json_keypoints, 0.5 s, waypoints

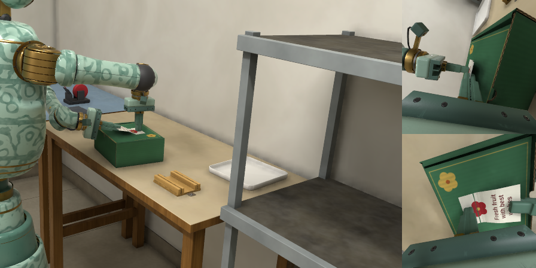R 542 -88 908, -1 0 -100, -96 28 1, 0. L 456 -66 917, 89 -42 -20, -20 4 -98, 0. Base. Camera -592 -1501 1472, 69 65 -30, 70 -71 8
{"right": {"points": [543.2, -88.2, 1028.4, 552.0, -91.1, 908.3, 532.8, -85.6, 908.4]}, "left": {"points": [349.4, -15.3, 941.4, 453.6, -65.2, 907.5, 457.7, -66.1, 927.3]}, "base": [0.0, 0.0, 0.000]}

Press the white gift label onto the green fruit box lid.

{"right": {"points": [542.5, -88.5, 1025.8, 551.9, -91.0, 905.7, 532.2, -85.4, 905.8]}, "left": {"points": [344.3, -14.3, 943.6, 448.1, -62.8, 905.0, 454.2, -63.9, 934.6]}, "base": [0.0, -0.1, -0.001]}
